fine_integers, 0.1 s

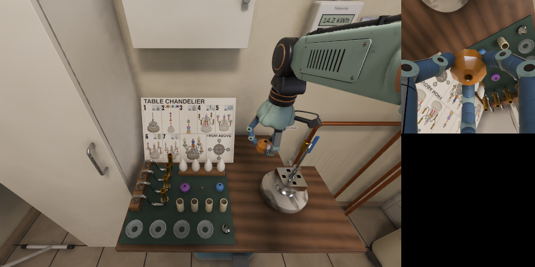R 424 15 275, 0 1 -100, -50 87 0, 38, tips 0 -26 146, 24 14 146, -23 14 146. Base. Head 0 41. Camera 60 210 636, 75 0 -66, 0 -100 0
42442,1498,27510,-8121,30326,88,3814,0,-2600,14622,2431,1411,14601,-2329,1385,14593,0,0,0,-3,7164

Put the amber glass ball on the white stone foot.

42337,-2510,30609,-8121,30369,6,2315,0,-1120,14028,529,350,13707,-372,288,13700,-23,19,0,-5,7164
